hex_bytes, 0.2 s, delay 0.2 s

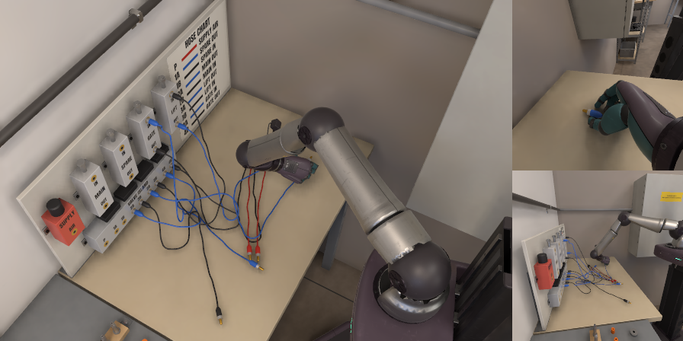R 153 1266 965, 33 73 60, 87 0 -49, 12, tips 16 28 125, 15 66 125, 6 43 74, -10 40 66, -21 39 59. Base. Camera 1280, 0 80 59, 100 0 0

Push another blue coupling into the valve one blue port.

800800800800800800FA480580F7FD8027E0802800800800800800800800800800800800800
